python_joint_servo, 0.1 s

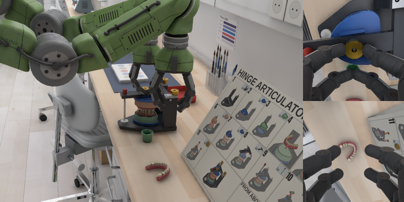R joints -4 -28 79 67 105 165 131, 441 -170 1032, 0 0 -100, 93 -36 0, 31, tips 18 -24 146, 18 23 147, -18 23 147, -18 -23 147. L joints -24 -23 73 60 123 144 -43, 433 40 987, -1 0 -100, 99 -17 -1, 18, tips 18 18 146, 18 -17 146, -18 -6 142, -18 6 142. Torso joints 813. Base. Camera 150 -924 1396, 27 87 -41, 96 -28 4
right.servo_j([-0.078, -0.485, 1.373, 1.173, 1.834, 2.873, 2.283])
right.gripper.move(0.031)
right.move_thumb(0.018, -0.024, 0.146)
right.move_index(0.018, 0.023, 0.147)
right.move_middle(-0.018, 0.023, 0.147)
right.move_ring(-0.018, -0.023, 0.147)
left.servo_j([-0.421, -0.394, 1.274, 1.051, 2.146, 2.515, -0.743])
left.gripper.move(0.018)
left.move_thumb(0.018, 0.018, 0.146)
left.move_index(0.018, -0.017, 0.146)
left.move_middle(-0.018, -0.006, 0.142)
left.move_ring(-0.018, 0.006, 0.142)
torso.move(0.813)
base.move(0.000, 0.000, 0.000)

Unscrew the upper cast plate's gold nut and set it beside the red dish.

right.servo_j([-0.078, -0.486, 1.374, 1.174, 1.834, 2.873, 2.283])
left.servo_j([-0.409, -0.314, 1.155, 1.127, 2.091, 2.585, -0.284])
left.gripper.move(0.003)
left.move_thumb(0.018, 0.003, 0.140)
left.move_index(0.018, 0.003, 0.138)
left.move_middle(-0.018, 0.001, 0.138)
left.move_ring(-0.018, -0.001, 0.138)
